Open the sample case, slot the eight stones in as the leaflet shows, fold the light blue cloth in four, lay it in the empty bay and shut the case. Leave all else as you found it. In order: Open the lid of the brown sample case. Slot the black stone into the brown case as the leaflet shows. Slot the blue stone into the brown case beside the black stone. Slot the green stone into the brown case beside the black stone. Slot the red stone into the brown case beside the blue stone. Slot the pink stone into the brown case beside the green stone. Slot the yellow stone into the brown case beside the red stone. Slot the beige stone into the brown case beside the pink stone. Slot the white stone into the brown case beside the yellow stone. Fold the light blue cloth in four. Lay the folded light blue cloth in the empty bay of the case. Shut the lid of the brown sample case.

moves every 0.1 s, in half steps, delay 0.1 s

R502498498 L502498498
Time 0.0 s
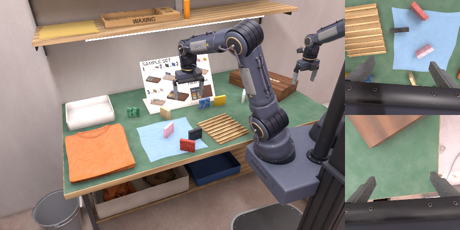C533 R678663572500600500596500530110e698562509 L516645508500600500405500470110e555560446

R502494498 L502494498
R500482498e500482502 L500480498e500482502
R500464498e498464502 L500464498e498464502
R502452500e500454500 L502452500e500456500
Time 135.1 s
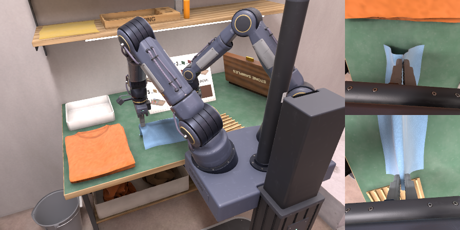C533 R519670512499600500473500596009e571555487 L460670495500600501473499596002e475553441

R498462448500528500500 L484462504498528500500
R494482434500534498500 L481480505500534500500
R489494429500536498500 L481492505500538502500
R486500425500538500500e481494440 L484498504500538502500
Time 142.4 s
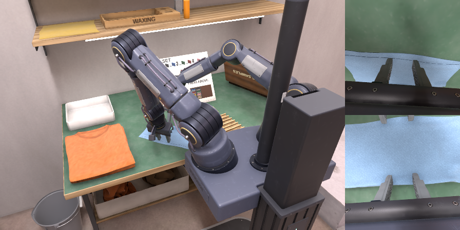C533 R496696520487594468407500537040e566598518 L485697493513594532407500537039e465567453

hold
hold
hold
hold
R502500498
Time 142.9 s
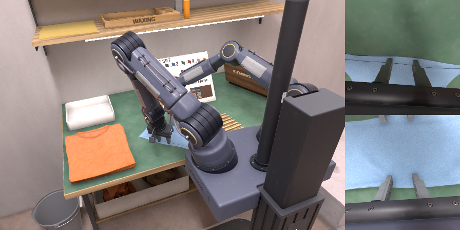C533 R496698520487594468407500537040e565599518 L485698493513594532407500537039e464568453

R502502498 L504500499
R502504498500498500493 L502502502500500500494
hold
R500502498500500502490 L500502500500500500488
R498502498500500502494 L500500500
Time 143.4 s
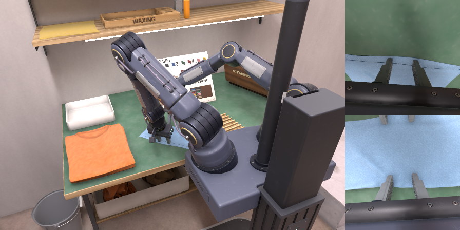C533 R496698520488594468407500536030e565599518 L485698493513594532407500537037e464569454

R498502500500500500490 L500500500500500500490
hold
R500504500500500502495 L500500500500500502495
R498504500 L498502502
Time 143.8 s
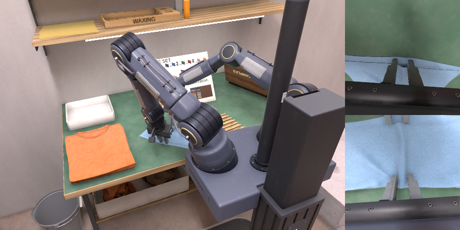C533 R495698520488594468407500536016e565600518 L485698493513594532407500537015e464569454

R498504500500500500494 L498502502500500500494
hold
R498504500502500500495 L498502500500500500497
L496502501
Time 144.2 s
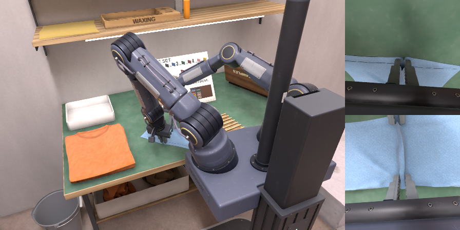C533 R495698520488594468407500536008e564600517 L485698494513594532407500537003e464569454

R498504500 L496502501500500502495
R498504500500500502500
R496504501 L496504501
hold
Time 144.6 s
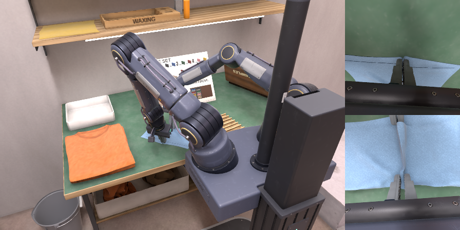C533 R494698520488594468407500536008e564601517 L484698494513594532407500537002e464569454

R496504501 L494502501
hold
hold
hold
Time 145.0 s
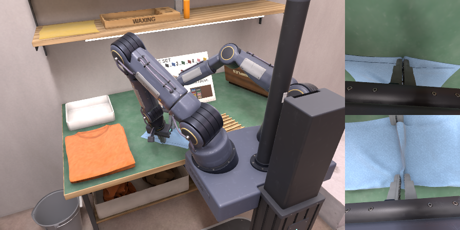C533 R494698520488594468407500536008e563601517 L484698494513594532407500537002e464569454

hold
R500480500 L498478498500498500500
R502456500 L496452499
R504434497500502502500 L500432498500502502500
R506424497500506502500 L502424498500504502500
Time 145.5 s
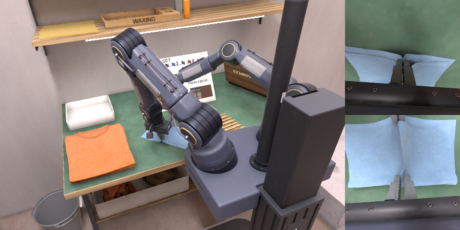C533 R494690520487594468407500537007e565595517 L483690494512594532407499537002e468561448

R506420497 L502420500500504500500
R506418497500504500500 L500420500500504500500
R506420497500506500500 L500422500500506500500
R507424495500508500500 L502424498500508500500
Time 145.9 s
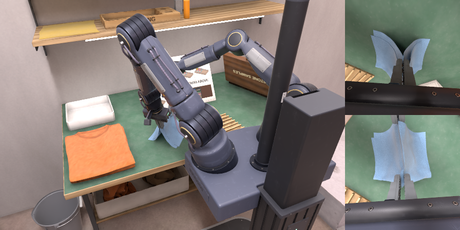C533 R495672520485594469409499541007e570583515 L483672494513594532409499540002e476550435

R516436483500516500500 L502436490500516500500
R528450469500524500500 L505452483500526500500
R534474460500530500500 L507474477500532500500
R538492456498534500500 L510492474500534500500
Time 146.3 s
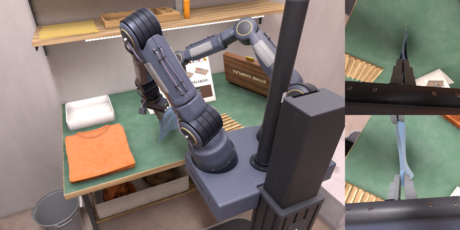C533 R499662514480594473417499556007e578570511 L483662491519594529417499556002e480546425

R539498451498536500500 L512500474500536500500
R541498449500536500500 L512500472498536500500
R538498448500536500500 L512498472498536500500
R536500448500536500500 L514498476500536500500
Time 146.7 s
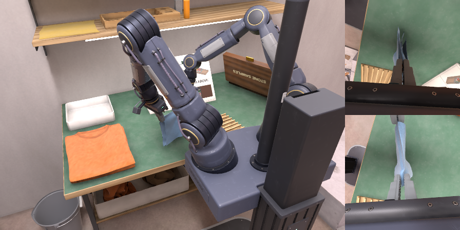C533 R507662503473594479436499577004e584559504 L485662485526594522435500576002e478546422

R536500446500536500500 L516500475500538500500
R535500450498534500500 L515502477498536500500
R526512462493530497500 L512512486494530499500
R515524479489524494500 L506524501489524496500
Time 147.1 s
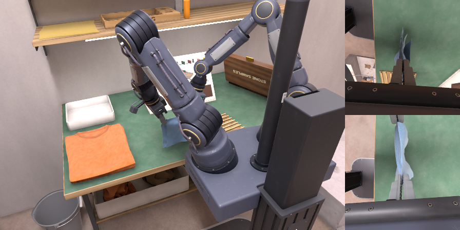C533 R514663493469594484458501591004e586552496 L488663481531594513457502590002e476547423

R503538506482512491500 L497536521485514492500
R490542530478502491500 L487542534480504491500
R483538549478500491500 L481538549478500491500
R479528558483500493500 L479528558483500495500
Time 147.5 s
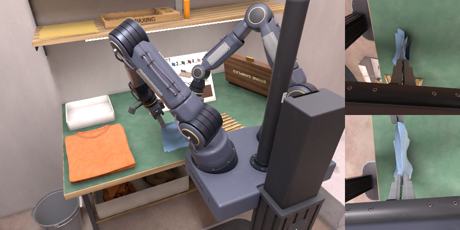C533 R512672499474593472464517592003e582562506 L485672488538592497464518591001e467558439

R479526558485500496500 L479526558487500496500
R479532558487500496500e475560536 L478532556487500496500
R480538554491500497500 L480538552491500497500
R481542549496500499500 L481540549494500499500
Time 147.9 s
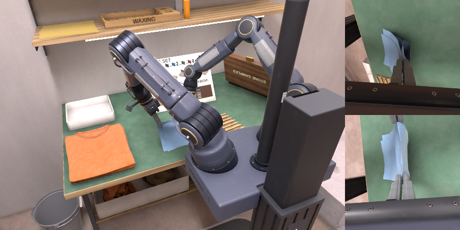C533 R507679512477590463465528589003e577575515 L480679501541590489465527590001e463569453

R483542547496500499500 L483542547496500499500
R483544547496500499500 L481544547496500499500
R481544547496500499500 L481542547496498499500
R483542547496500499500 L483542547496498499500
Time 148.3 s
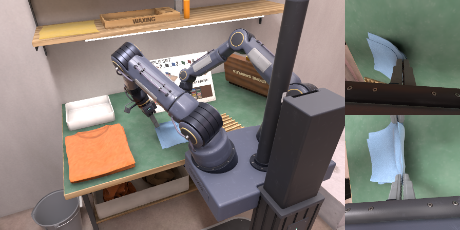C533 R502689522479589460465532588003e572590520 L476689512542589485465531588001e461583464

R485536545 L485538545
R484530543 L484530541
R486518541509502503500 L486518539507500503500
R487508536513502506500 L487508536513500506500
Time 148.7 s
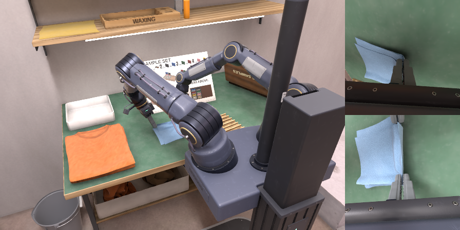C533 R499696532479589460465531588004e569601521 L472696522543589486465531588001e461593471

R491494522520500509500 L492494524520500509500
R497488509526500510500 L499484508524500510500
R503478495528500510500 L503476493528500510500
R506474489528500512500 L506474489528500512500e498446460
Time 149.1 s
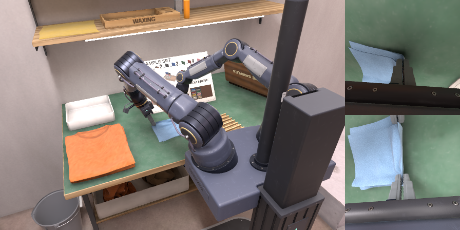C533 R497694535472593476464513592004e570593519 L471693524536593502463513592001e460586465

R506478489524500510500 L506478489522500511500e501458469
R507484493515500506500 L505484493515500506500e501476480
R504490497507500503500 L503490495e498490490
L502496498
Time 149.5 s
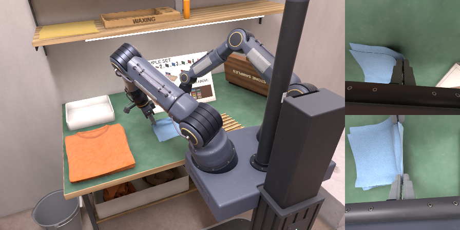C533 R498690533468594488463500593003e572584516 L471690523532594513463500593001e460579460

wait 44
R502498498500500500526
hold
hold
R504500499
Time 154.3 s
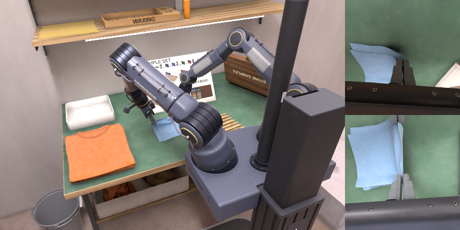C533 R498690533468594487463500593011e572584516 L471690523532594513463500593001e460579460

hold
hold
R500498498
R491506495503500495500 L502498500503500495500
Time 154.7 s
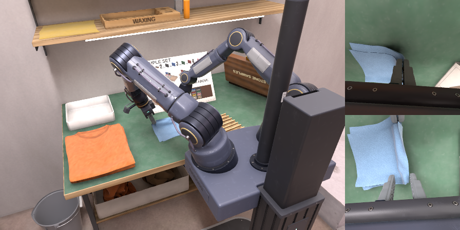C533 R498690533468594487463500593029e572584517 L471690523532594513463500593001e460579460

R480516489505500491500 L502498500505502491500
R469518485506500487500 L502500498508502485500
R468514487507500483500 L502500500509500482500
R465508485507500481500 L502498498508500485500
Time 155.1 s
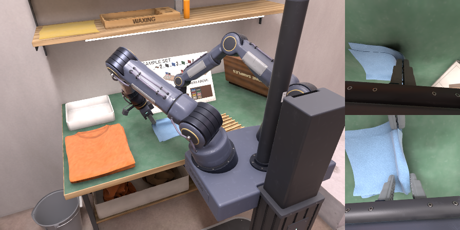C533 R492694531477597491463500593029e561588510 L471690523542589517463499593001e455584456

R468506487507500483500 L502496500504500489500
R478510491506500487500
R487514492503500493470 L504498499502500498500
R493510495
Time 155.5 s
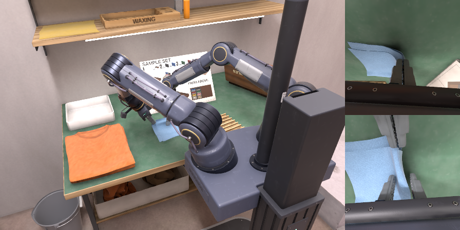C533 R486697529487599495463500593029e552594504 L471690523546587519463499593001e453586454

R498504498
hold
hold
hold
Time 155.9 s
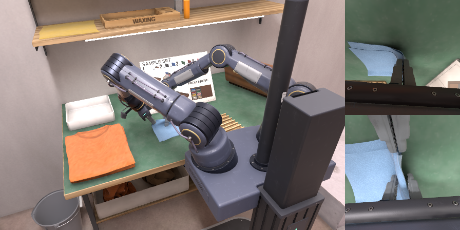C533 R485697529487599495463500593008e552595504 L471690523546586519463499593001e453586454

hold
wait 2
L502498498500500500515
L502498498500500500512
hold
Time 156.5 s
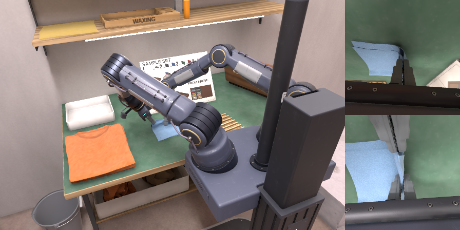C533 R485697529487599495463500593006e552595504 L471690523547586519463499593001e453586454

hold
hold
hold
L498490498
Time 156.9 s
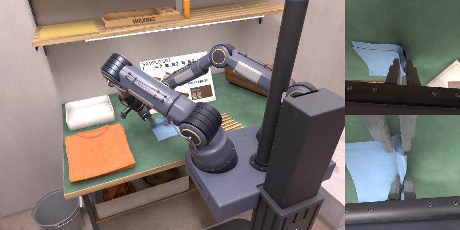C533 R485697529487599495463500593006e552595504 L471690523547586519463499593013e453586454

L489472494
R504490497 L478452487498500502500
R507470491 L471436480498498502500
R508452487 L469432470495492507500
